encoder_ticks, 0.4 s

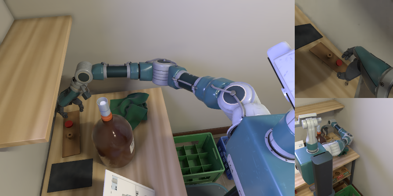R joints 54 54 -43 67 76 -60 -18, 656 -392 882, 0 1 -100, 95 31 1, 54, tips 15 12 125, 24 82 126, 7 82 126, -10 41 65, -22 40 59. Torso joints 664. Base. Camera 353 155 1620, -4 -63 -78, -100 9 -1
2664,2666,1555,2805,2916,1364,1848,54,15,12,125,24,82,126,7,82,126,-10,41,65,-22,40,59,664,0,0,2048

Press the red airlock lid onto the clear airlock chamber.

2729,2532,1548,2558,2893,1409,1729,54,15,12,125,24,82,126,7,82,126,-10,41,66,-21,39,59,664,0,0,2048
